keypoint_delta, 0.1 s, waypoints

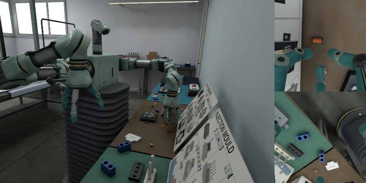R -201 244 613, 0 100 0, -6 0 100, 142, tips 0 -82 147, 71 41 147, -71 41 147. L 199 424 938, -1 100 1, -93 -1 -37, 31, tips 0 24 147, 20 -12 146, -20 -11 146. Base. Camera 485, 1 26 96, 100 -4 0

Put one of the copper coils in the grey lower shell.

R500499501498500499502500500 L504509494501500504503499497t500500500i500500500m500500500 B500501500
